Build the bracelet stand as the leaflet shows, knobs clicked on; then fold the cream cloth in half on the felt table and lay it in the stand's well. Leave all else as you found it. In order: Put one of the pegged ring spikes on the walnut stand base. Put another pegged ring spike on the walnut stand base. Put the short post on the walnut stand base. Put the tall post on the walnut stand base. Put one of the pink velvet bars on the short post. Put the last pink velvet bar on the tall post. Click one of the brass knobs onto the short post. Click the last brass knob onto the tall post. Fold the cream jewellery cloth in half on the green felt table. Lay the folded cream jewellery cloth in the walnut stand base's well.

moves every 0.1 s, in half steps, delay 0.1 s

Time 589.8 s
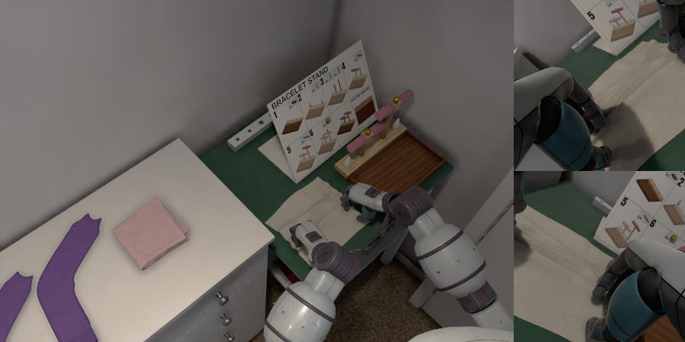C557 R574833431493599509436488576030t521533653i530583654m506584655e658807316 L537831401495599511547512412029t521467653i530417654m506417654e487814281

hold
L500502500
R500504500 L500504500501500501500
R500510500 L499510499
R500514500497500500500 L501514499
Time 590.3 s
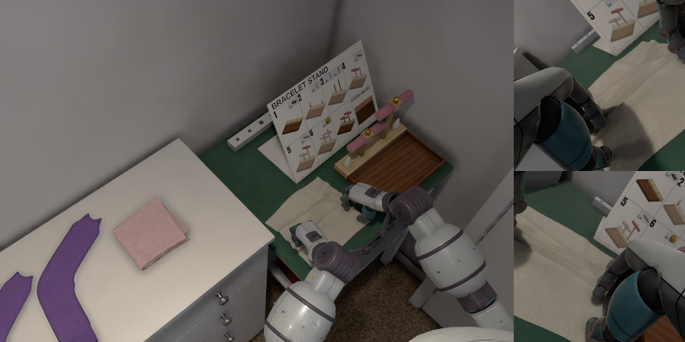C557 R574834431493599509436489576030t521533653i530583654m506584655e658808316 L537832401494599511546512412029t521467653i530417654m506417654e487814280

R500512500 L500514500
R499510501 L500512500
R500508500 L499512499
L499510499t500501501
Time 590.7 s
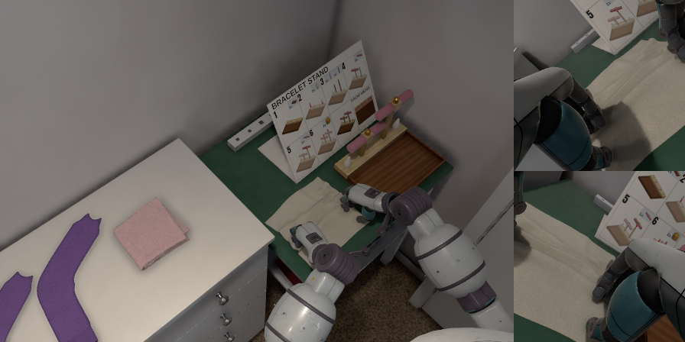C557 R574835430493599508436489576030t521533653i530583654m506584655e658807316 L537833401494599511546513412029t521466652i530417654m506417654e487814280

Rt500499501 L499508501t500502501
R499506501
L499508501t500503501
hold
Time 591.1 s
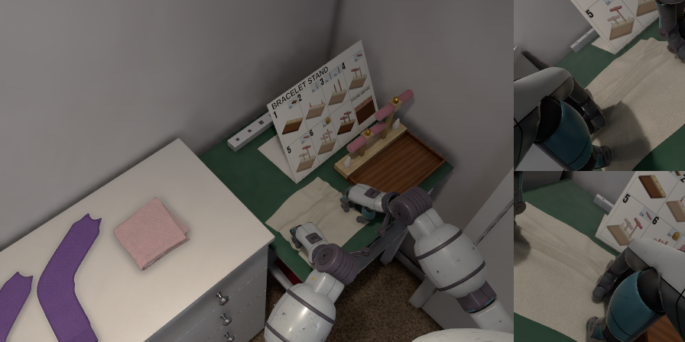C557 R575835430493599508436490576029t521534653i530583654m506584655e658807316 L537833401495599511546512412028t521466653i530417654m506417654e487814280

Lt500504501
Rt500498501
L500508500
R501506499t500498500 L504506496
R506506494501500501500 L507506490500502503500t500505501
R508506491t501497500 L513506484
R510506490 L517508480
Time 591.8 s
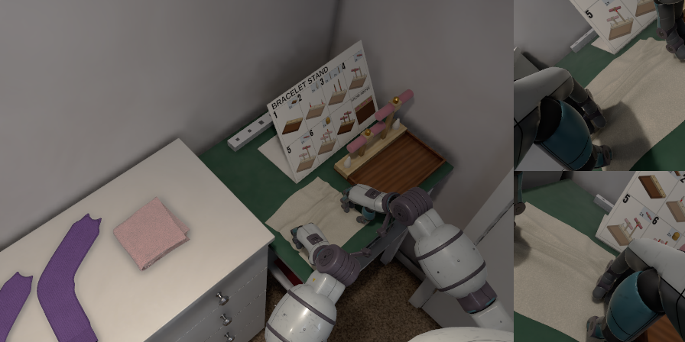C557 R575835430493599508436489576027t521535653i530583654m506584655e658807316 L537833400494599511546513412028t521465653i530417654m506417654e488814280

R508504489t500494501 L518508479t501507501
R508506489503500500500 L517508480t501508502
R507506493t500494501 L513508484
R506506494t500494501 L510508487t501509502
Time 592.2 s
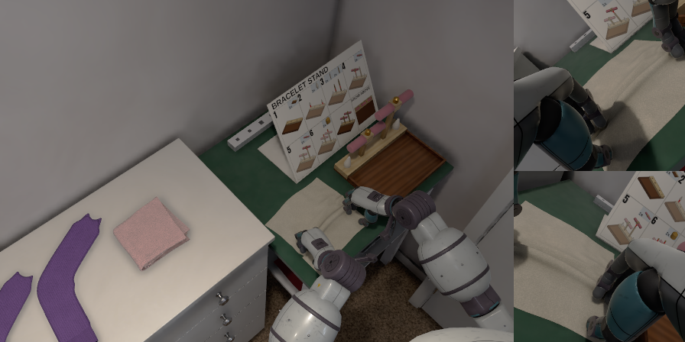C557 R576835428493599509436488576028t522535653i530583654m506584655e660808314 L541833396494599511546513412028t521465653i530417654m506417654e489815277

Rt500493501
hold
R503506500t499492501 L503510497499500501500t500508501
Lt500509501
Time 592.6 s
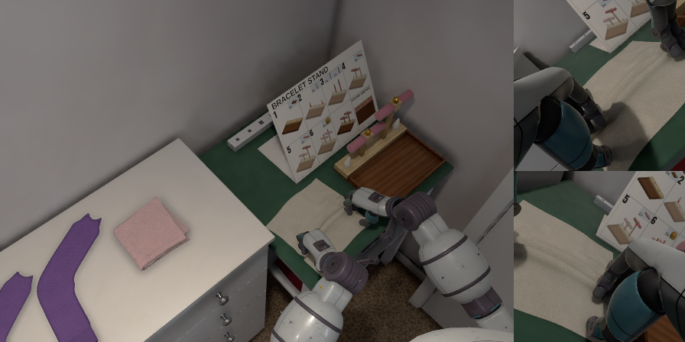C557 R577835428493599509436488576029t522534653i530583654m506584655e661808313 L541833395494599511546513412029t522466653i530416654m506417654e489815277

hold
Rt499492502 Li501502501
R503502500 L500506497
R503496500 L500498497
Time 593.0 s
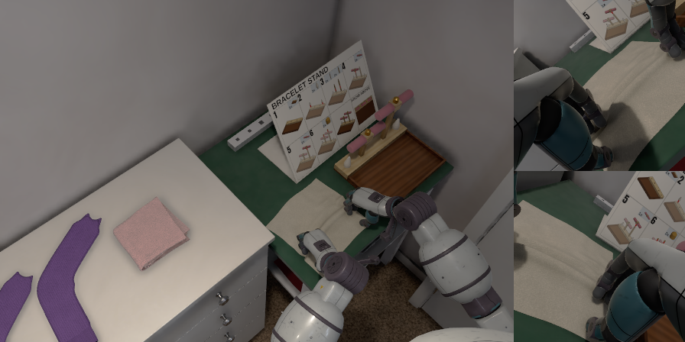C557 R577835428493599509436488576030t522533653i530583654m506584655e661808313 L542833395494599511546513412030t521468653i530417655m506417654e490815277

R503490500 L500492497
R500484500 L500486500t500504500
R500484500t500503499 L500486500t500496499i499499499
Rt501506499 L500492500t500493499
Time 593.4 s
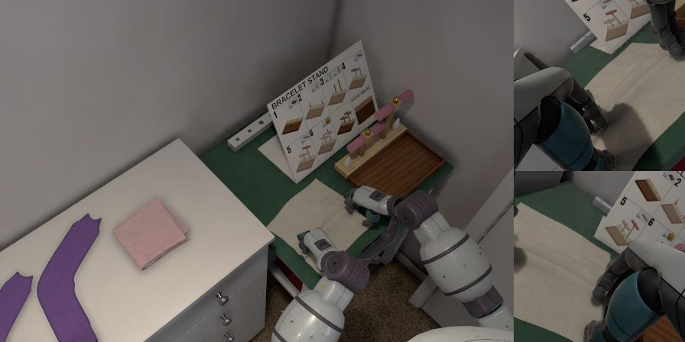C557 R577832428493599510436488576037t521526655i530583654m506584655e661807313 L542831395493599511546513412037t521475654i531418655m506417654e490815277

hold
hold
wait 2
R499500501 L499502501i500499500m500499500
R493496507496500499500t500497500i500504501m500503500 L494496506497500497500t500504500i500495500m500496500
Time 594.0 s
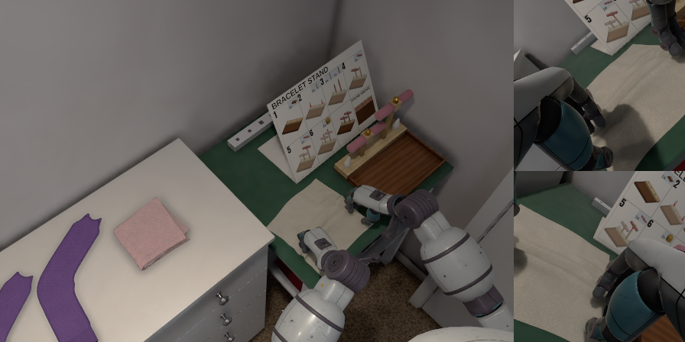C557 R577832428493599510436488576031t522532654i530583654m506584655e661807314 L542830395493599511546513412030t522468653i530417654m506417654e490815278

R486490514493500496500t500493500i500508501m500507500 L487490513494498494500t500507500i500492500m500492500
R478490526491500494500t500490499i500511500m500510499 L480490523491498494500t500510500i500490500m500490500
R471494533491500494500t500489500i500511500m500511500 L475496528491500494500t500511500i500489500m500489500
R466498537493500496500t500490500i500510500m500510500 L473498530493500496500t500510500i500490500m500490500e487488527
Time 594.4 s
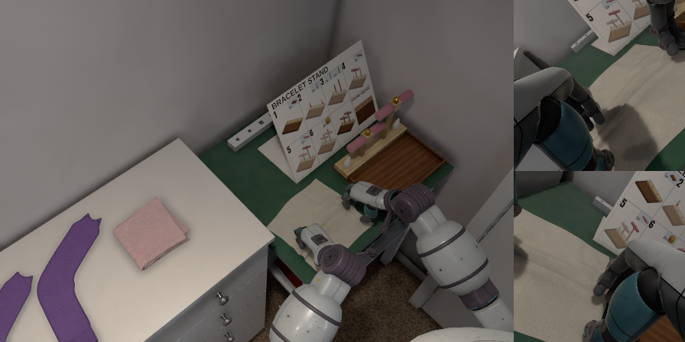C557 R575830430495600506436492576044t521526654i530590655m506590655e658806319 L539829397496600508547509412044t522474653i530409654m506409654e490814280

R466498537494500494500t500493500 L472498529494500497500i500494500e485488527
R471498533496500496500 L473498527494500497500e480486528
R475502528496500496500 L479502521494500497500e479486524
R480504523 L483504517e480488517
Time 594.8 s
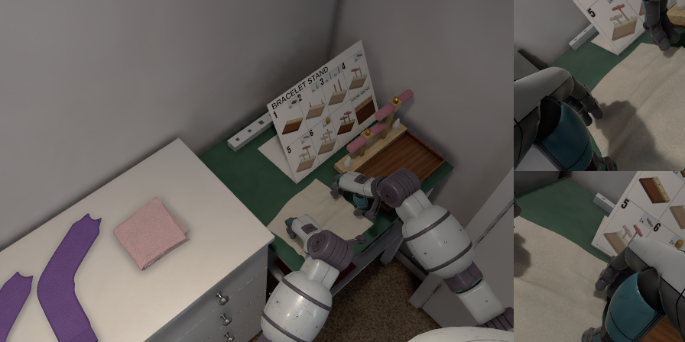C557 R568830438499600501436498576063t521516653i530600655m506600655e649804330 L534828403499600502547503412063t521484653i530400654m506400654e486811287

R487506516 L489506511
R494506506 L494506506
R499502501
hold
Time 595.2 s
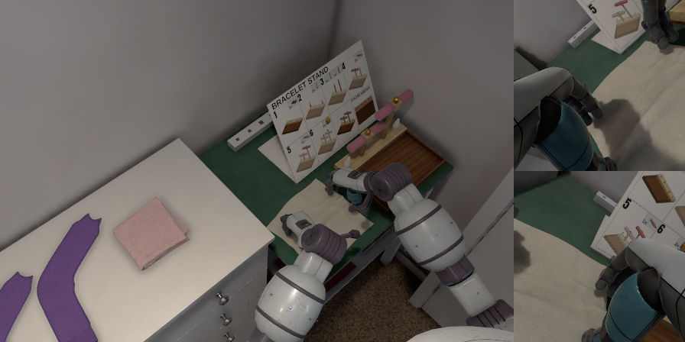C557 R565831441500600500436500577064t521516653i530600655m506600655e647803332 L531829406499600502547502412064t521484653i530400654m506400654e485810288

hold
hold
R503502497500498500500t500506500i500496500m500496500 L501502496500498500500t500494500i500503500m500503500
R506504494501496501500t500507500i500495500m500495500 L506504491500496500500t500493500i500505500m500507500
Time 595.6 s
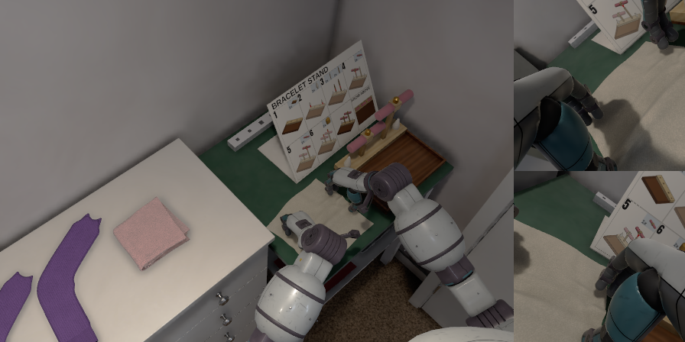C557 R565831440499600500435499576062t521517653i530599655m506599655e647803332 L531829405499600502547502412062t521483653i530401654m506400654e485811288

R510506490501494501500t500507500i500495500m500495500 L510506487501494501500i500505500m500505500
R511508489501492501500t500504500i500494500m500495500 L513506487501494501500t500495500i500505500m500505500
R511508489501492501500t500503500i500495500m500495500 L513508487501494501500i500505500m500505500
R510510490501492501500m500499500 L510510487501494501500t500500499i500501500m499500500
